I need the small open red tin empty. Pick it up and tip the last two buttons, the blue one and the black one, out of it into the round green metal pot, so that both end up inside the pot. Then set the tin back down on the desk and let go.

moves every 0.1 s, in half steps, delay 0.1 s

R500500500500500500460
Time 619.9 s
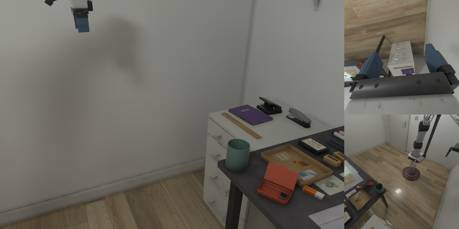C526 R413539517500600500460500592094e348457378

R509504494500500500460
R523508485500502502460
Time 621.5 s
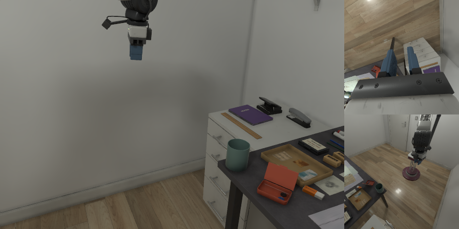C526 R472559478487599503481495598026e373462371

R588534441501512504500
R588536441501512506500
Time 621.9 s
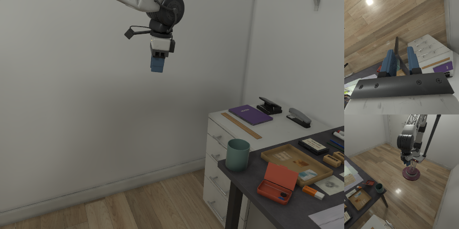C526 R491566466484599505489493599026e383466370

R586536442499512506500
R586536442499512506500
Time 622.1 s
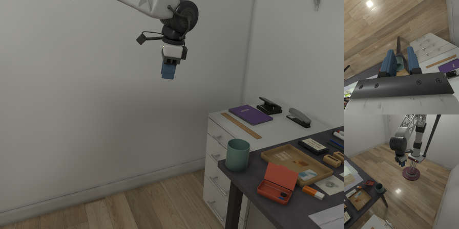C526 R500570460481598506494493600026e389468370

R586540442501512506500
R586540442501514506500
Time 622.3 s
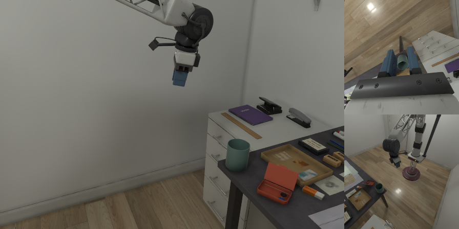C526 R506573455480598506497493600026e393470370

R584540442502514508500
R585540444502514508500
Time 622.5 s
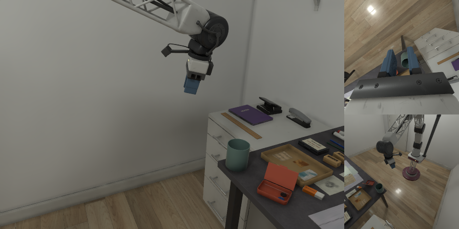C526 R515577449478597508502492600026e399473369

R585542444502514508500
R585546444500514508500
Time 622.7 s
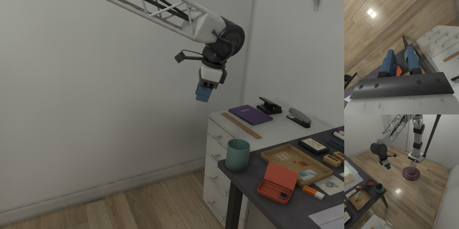C526 R527582442474596510509492599026e410479368

R583548444500516508500
R583548444502516508500
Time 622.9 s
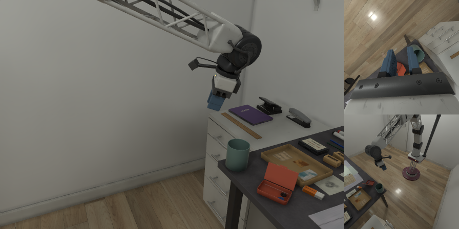C526 R533586437473595511513492599026e414481367

R583550444502516508500
R581552447502518510500
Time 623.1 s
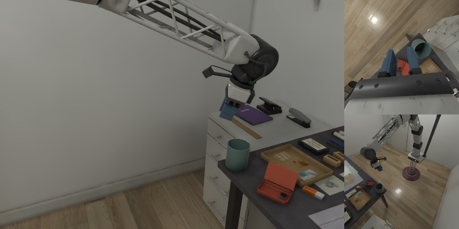C526 R544592430470594514521492598026e425489365

R579556447502520510500
R577558449500520512500
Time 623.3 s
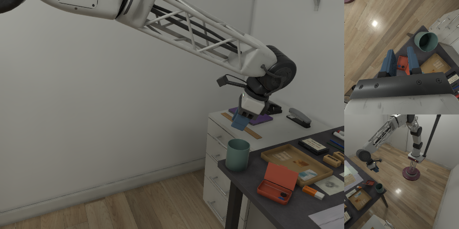C526 R550596426468593516526492596026e429492364

R574564452500522512500
R570570453503524514500
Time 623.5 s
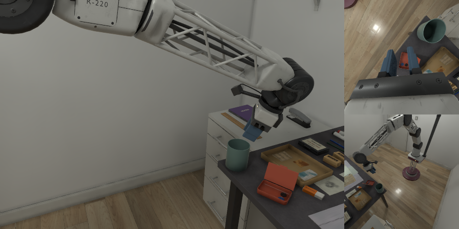C526 R559603421465592519534494594026e437499363

R563574459503528514500
R556578462501530516500
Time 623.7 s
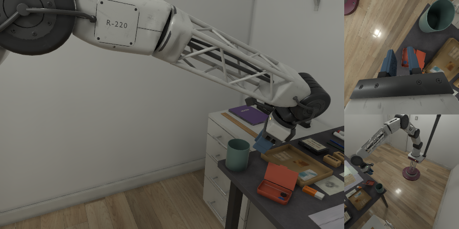C526 R567612415462589524545495589026e448510360

R540572476503526516500
R525564485503524514500
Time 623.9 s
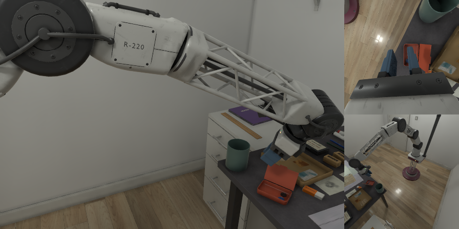C526 R572620412459586529554498584026e454517358

R513548493502518510500
R505536497501512506500
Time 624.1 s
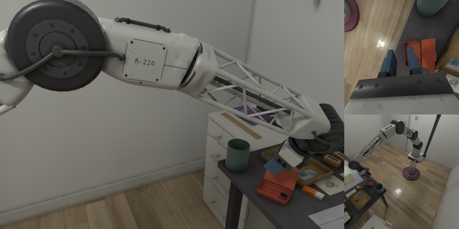C526 R573624411458585532559499581026e455519357

R502518500500508502500
hold
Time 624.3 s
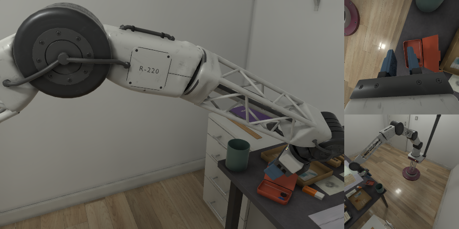C526 R574627411457584534562500579026e457522357

R500502500
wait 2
R505510495
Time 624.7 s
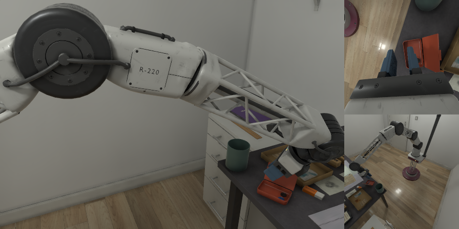C526 R574628411458584534563500578026e457522357

R511524492
R513542491
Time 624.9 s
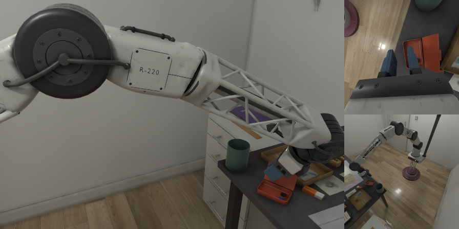C526 R575629410458584534563500578026e458524357

R511552494
R507556494
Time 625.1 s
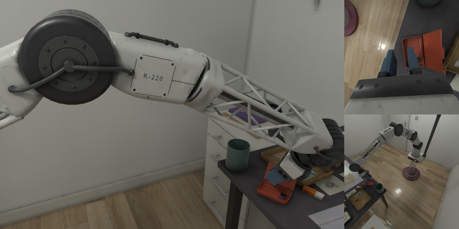C526 R576633410458584534563500578026e459525357

R504550497
R502544500
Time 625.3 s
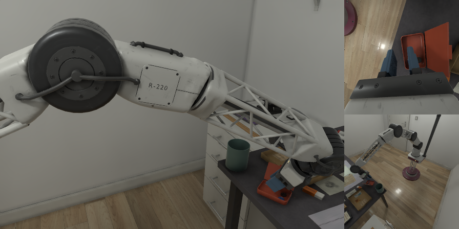C526 R576640409458584534563500578026e462530357

R500538500
R500528500
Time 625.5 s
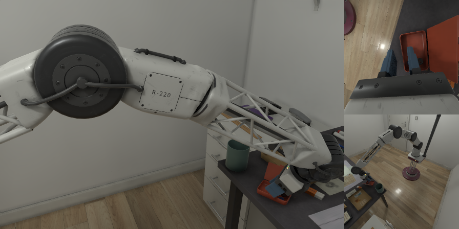C526 R577643409458584534563500578026e462531357

R500520500
R500510500
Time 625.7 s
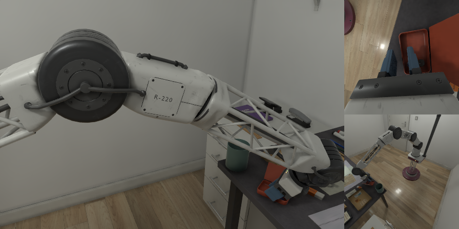C526 R577647409458584534563500578026e463533357

hold
hold
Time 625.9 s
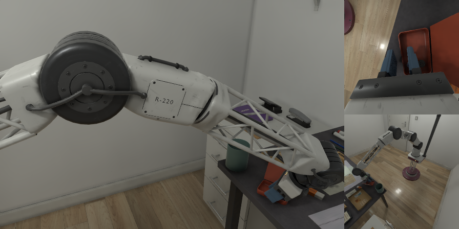C526 R577648409458584534563500578026e463533357

R500500500500500500474
hold
hold
